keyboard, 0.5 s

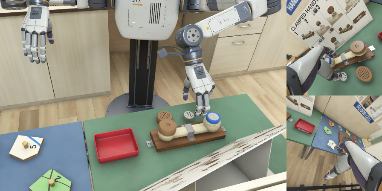R -297 478 759, 0 100 0, -1 0 -100, 96, tips 15 -12 123, 21 106 124, 4 106 125, -13 107 122, -28 104 102. L 194 592 641, 1 100 0, -42 0 91, 67, tips 15 -6 124, 24 -87 126, 6 -88 125, -10 -40 66, -21 -39 59. Camera 701, 3 66 75, 100 -5 0

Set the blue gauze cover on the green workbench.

L> d63 f14 s19 e17 x1
